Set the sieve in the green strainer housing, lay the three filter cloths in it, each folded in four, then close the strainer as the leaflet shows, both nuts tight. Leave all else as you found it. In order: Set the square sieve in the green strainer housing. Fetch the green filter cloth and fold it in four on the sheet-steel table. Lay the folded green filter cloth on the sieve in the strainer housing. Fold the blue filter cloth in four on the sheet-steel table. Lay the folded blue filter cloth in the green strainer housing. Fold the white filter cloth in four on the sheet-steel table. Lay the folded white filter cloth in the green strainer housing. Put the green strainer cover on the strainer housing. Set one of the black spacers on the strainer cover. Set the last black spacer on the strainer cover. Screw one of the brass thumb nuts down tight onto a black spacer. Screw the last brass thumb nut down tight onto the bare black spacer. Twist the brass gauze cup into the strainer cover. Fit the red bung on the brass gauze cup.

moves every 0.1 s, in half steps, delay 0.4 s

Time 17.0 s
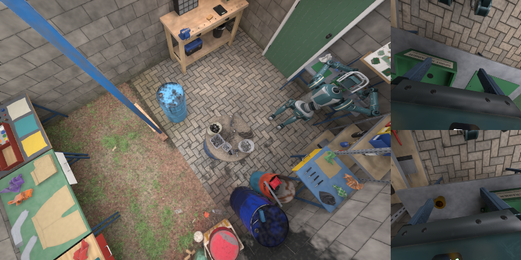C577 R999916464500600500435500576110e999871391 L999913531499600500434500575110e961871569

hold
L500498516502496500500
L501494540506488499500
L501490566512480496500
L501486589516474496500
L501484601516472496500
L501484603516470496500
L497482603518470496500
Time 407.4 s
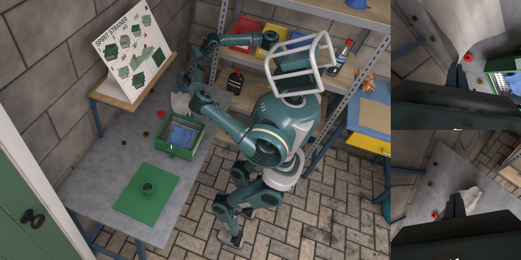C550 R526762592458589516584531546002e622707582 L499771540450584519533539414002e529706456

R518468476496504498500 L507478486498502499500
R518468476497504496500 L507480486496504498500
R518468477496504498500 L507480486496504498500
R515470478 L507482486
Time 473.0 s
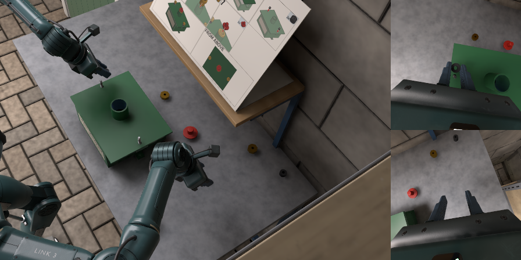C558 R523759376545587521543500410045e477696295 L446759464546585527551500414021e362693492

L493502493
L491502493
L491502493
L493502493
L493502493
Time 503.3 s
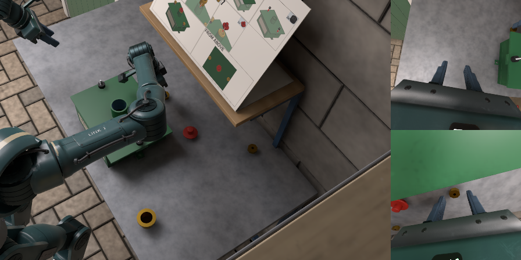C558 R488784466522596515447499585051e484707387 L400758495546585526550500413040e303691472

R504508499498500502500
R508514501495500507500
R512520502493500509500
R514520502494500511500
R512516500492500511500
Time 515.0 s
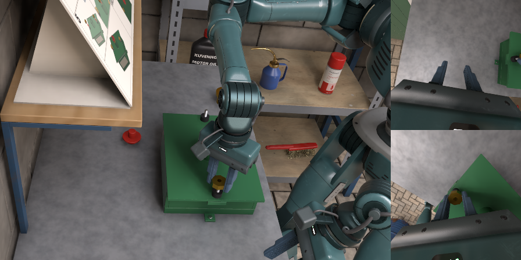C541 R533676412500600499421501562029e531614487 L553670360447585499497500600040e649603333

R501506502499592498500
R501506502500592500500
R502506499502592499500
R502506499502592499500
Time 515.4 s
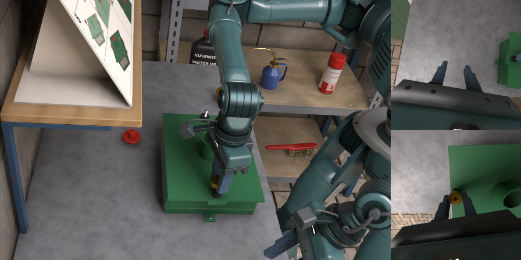C541 R533676412501600500480501598029e531614487 L553670360447585499497500600040e649603333

R500506500502590499500
R501506502502574499500
R501506502500552500500
R501506502500528500500
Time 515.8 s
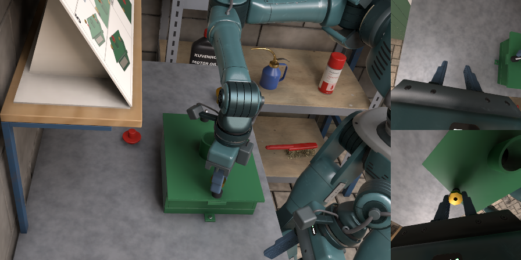C541 R533676412500600499539501592029e531615487 L553670360447585499497500600040e649603333

hold
hold
hold
R502506499
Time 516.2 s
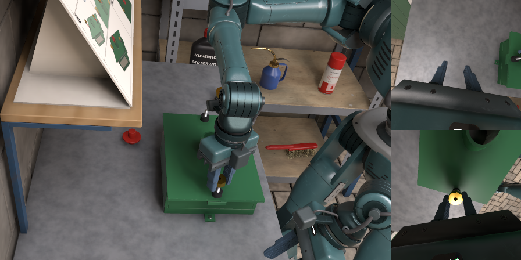C541 R533676412500600499583501556029e531615487 L553670360447585499497500600040e649603333

hold
R503506500
hold
R504506499
R504504499
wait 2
R504506499
hold
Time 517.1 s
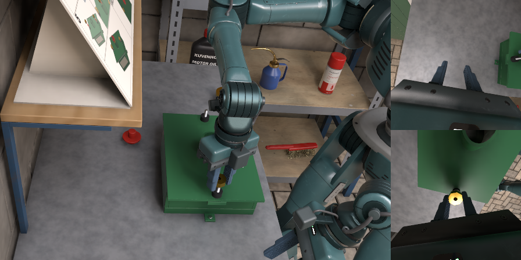C541 R533676412500600499584501555029e531616487 L553670360447585499497500600040e649603333

hold
hold
hold
R503504500
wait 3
R500506500
R500508500
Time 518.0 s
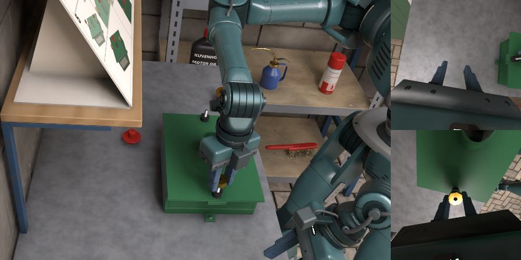C541 R534676412500600499584500555029e531616487 L553670360447585499497500600040e649603333

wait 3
R501508502
hold
R503508500
hold
R503506498
hold
R500508497
R498502501
R500502503
R501504502
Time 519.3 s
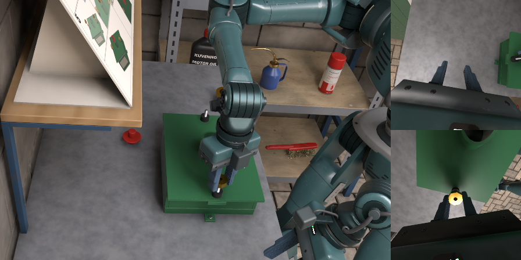C541 R534676412500600500584500555029e531616487 L553670360447585499497500600040e649603334

R500506500
R500508500
R500508500
R500508500499500498500
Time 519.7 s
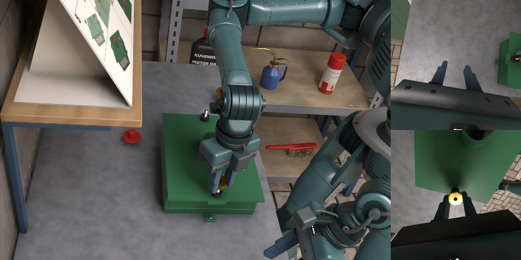C541 R534677412500600499584500555029e531616487 L553670360447585499497500600040e649603334

R500508500
R501506502
R500508500
R500510500
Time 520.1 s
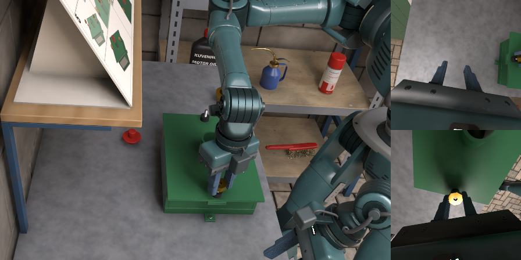C541 R534679412500600499584500555029e532617487 L553670360447585499497500600040e649603333

hold
R501510502502500499500
hold
R501508502
hold
R500500500500500500500
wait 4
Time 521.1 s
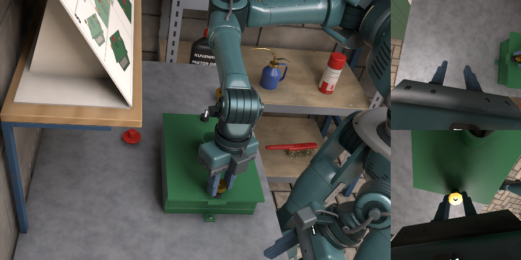C541 R534679412501600499584500555029e532617487 L553671360447585499497500600040e649603333

R500500500500500500513
hold
hold
hold
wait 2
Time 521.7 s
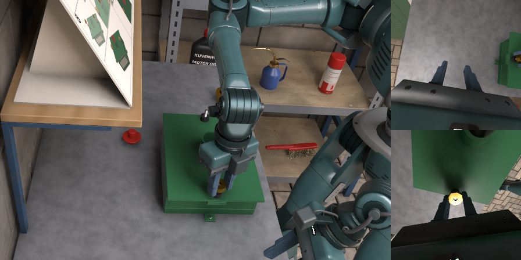C541 R534679412501600499584500555033e532617487 L553670360447585499497500600040e649603333

R500500500500480500500
R498500501500458500500
R498500501500436500500
R498500501498418501500
R498500501498406501500
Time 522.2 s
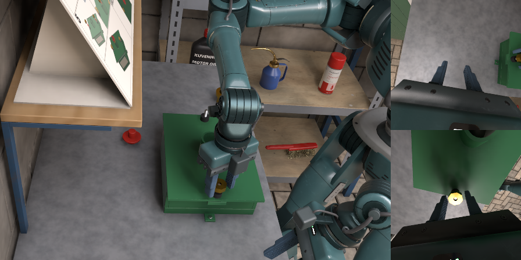C541 R534679412501600499583500556042e532617487 L553670360447585499497500600040e649603333

R498500501500398503500
R498500501500396503500
R501500502500394500500
R501500502500396500500
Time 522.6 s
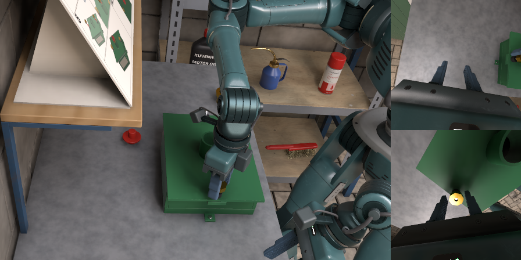C541 R534679412501600499542501591042e531617487 L553671360447585499497500600040e649603333

R500500500498396501500
R500500500498396501500
R500500500498394501500
R500500500498394501500
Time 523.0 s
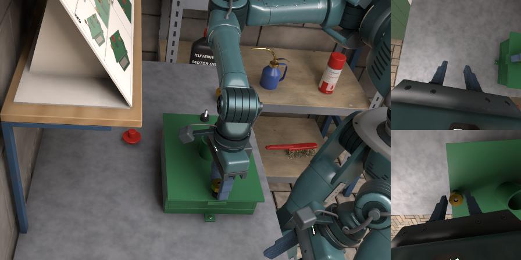C541 R534679413501600499464501593042e531617487 L553671360447585499497500600040e649603333

R500500500500396503500e500492500
R500500500500396503500
R502500499498396501500
R500500500500396500500
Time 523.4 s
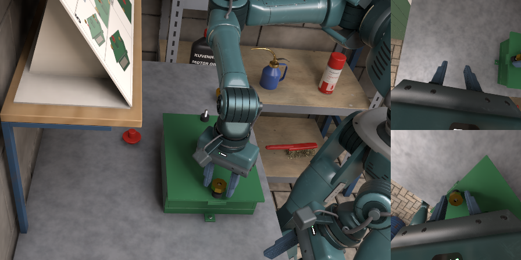C541 R534679412501600499408501539042e531617487 L553671360447585499497500600040e649603333

R500500500500396500500
R499500498498394501500
R500500500498396501500
R500500500500396503500
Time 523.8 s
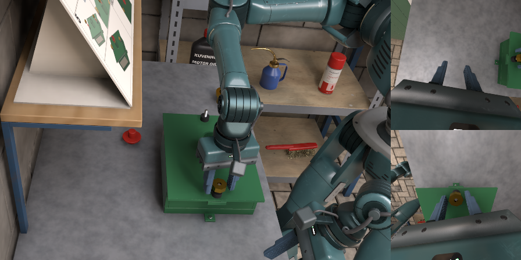C541 R534679412501600499408500461042e531615487 L553671360447585499497500600040e649603334

R500500500500394503500
R500500500500394500500
R500500500500400500500
R500500500498422501500
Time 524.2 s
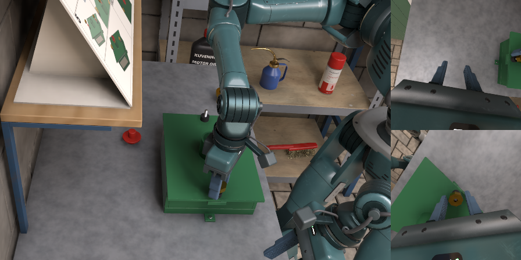C541 R534679412501600499464499407042e531615487 L553671360447585499497500600040e649603334

R500500500498446501500
R498500501500472500500
hold
hold
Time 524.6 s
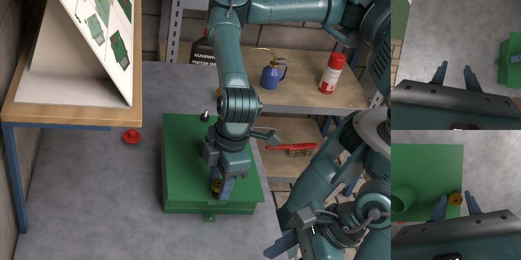C541 R534679412501600499539499408042e531615487 L553671360447585499497500600040e649603334

hold
R502500499501500502460
R500502497502500503460
R499502498501500502462
hold
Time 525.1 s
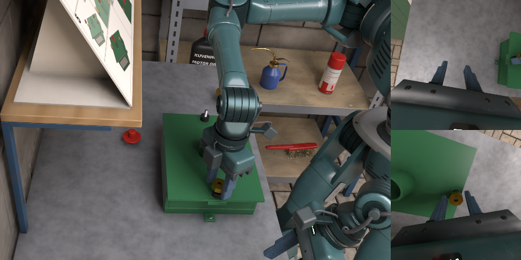C541 R534679413501600499555499416042e531615487 L553671360447585499497500600040e649603334

hold
hold
hold
hold
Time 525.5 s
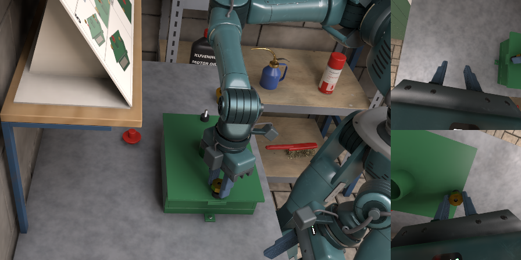C541 R534679412500600500555500416029e531615486 L553670360447585499497500600040e649603334

R502502499
R502504499500510500500
R502504499500530500500
R502504499499552498500
R502504499499574498500
R500506497500588500500
R500506497499592498500
R500504497499592498500
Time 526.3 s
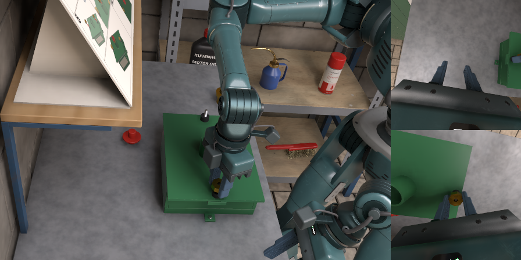C541 R534679412500600500541500409029e531615486 L553670360447585499497500600040e649603334

R500504497500592500500
R500504497497592500500
R500504497497592500500
R500504497500592500500
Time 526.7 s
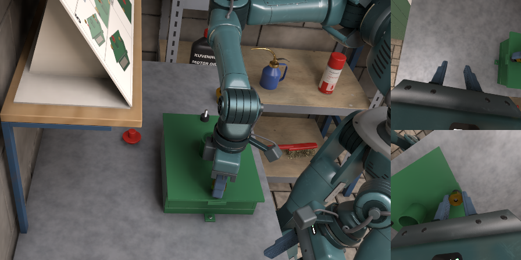C541 R534679413500600500486500401029e532616486 L553670360447585499497500600040e649603334

R500504497500592500500
R500504497497592500500
R500504497499592498500
R500504497500592500500
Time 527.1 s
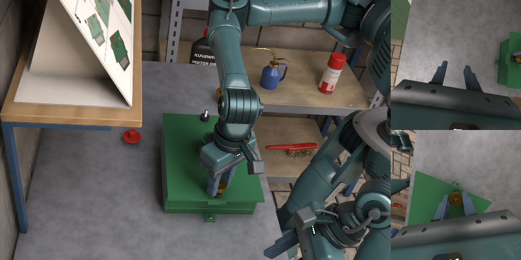C541 R534679413500600500420500440029e532617487 L553670360447585499497500600040e649603334

R499504496500594500500
R499504496499592498500
R499504496500592500500
R499504496500592500500
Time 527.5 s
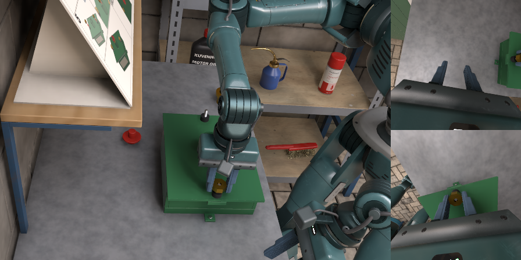C541 R534679413500600500400500505029e532618487 L553670360447585499497500600040e649603334

R499504496497592500500
R498504497498594501500
R498504497500592500500
R498504497499592498500
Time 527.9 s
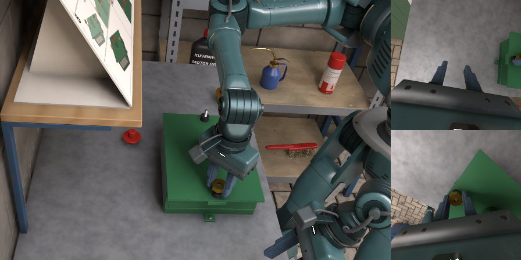C541 R534679413500600501427500568029e532619487 L553670360447585499497500600040e649603334

R499504498498592501500
R499504498500592500500
R499504498499592498500
R499506498498594501500
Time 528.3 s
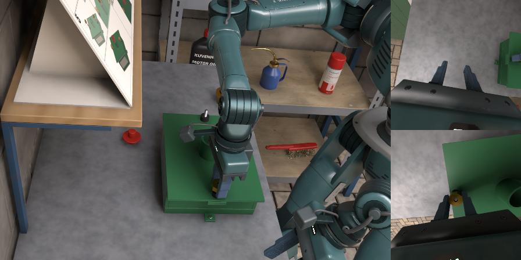C541 R534679413500600501488499599029e532620487 L553670360447585499497500600040e649603334

R499504498500584500500
R499504498499562498500
R499504498500540500500
R499504498500518500500
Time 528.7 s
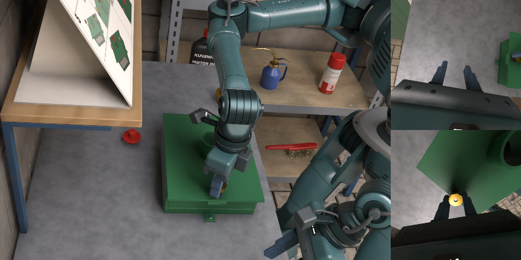C541 R534679412500600500554500584029e532622487 L553670360447585499497500600040e649603333

hold
hold
R499504498500502500505
R500504500
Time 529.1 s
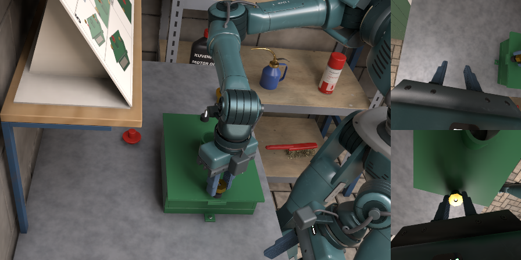C541 R534679412500600500583500556029e532623487 L553670360447585499497500600040e649603334

hold
R500502500
hold
hold
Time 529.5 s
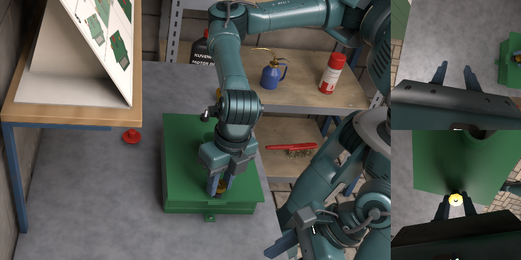C541 R534679412500600501584500555029e532623487 L553670360447585499497500600040e649603334

R500500500500500500516
hold
hold
hold
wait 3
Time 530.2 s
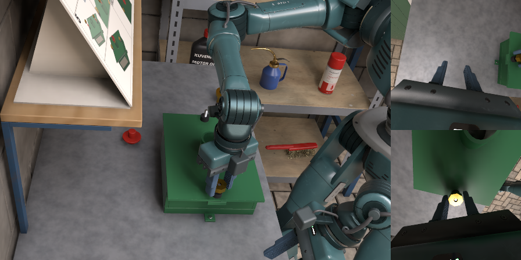C541 R534679412500600500584500555039e532623487 L553671360447585499497500600040e649603333

R500500500500474500500
R500500500500426500500
R500500500500394500500
R498500501500384500500
R500500500500382500500
R500500500500384500500
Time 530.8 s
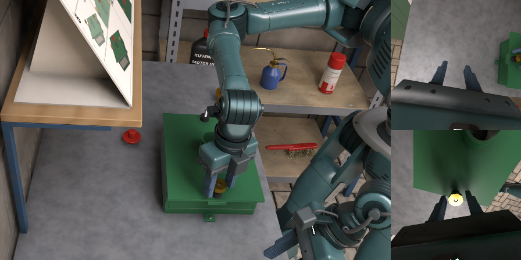C541 R534679412500600500579500561045e532623487 L553670360447585499497500600040e649603334

R499500498498384501500
R499500498498382501500
R503500500501382502500
R503500500501382502500
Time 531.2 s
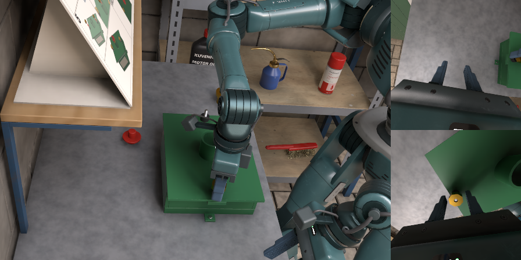C541 R534679413500600500506500600045e532621487 L553670360447585499497500600040e649603334

R500500500500382500500
R498500501500384500500
R500500500500384500500
R499500498500384500500
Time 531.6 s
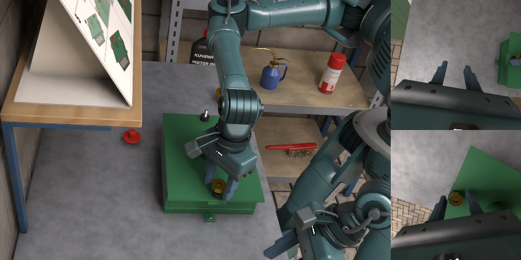C541 R534679412499600500426500567045e532620487 L553671360447585499497500600040e649603334

R499500498500410500500
R500500500500456500500
hold
R501500502
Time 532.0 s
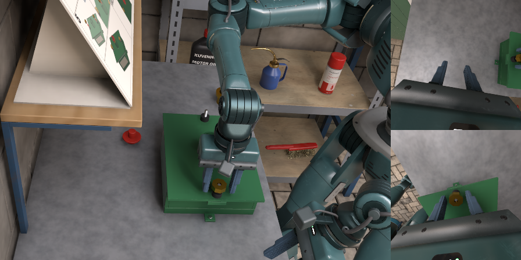C541 R534679413500600500400500495045e532619487 L553671360447585499497500600040e649603334

hold
hold
hold
R500500500500500500495
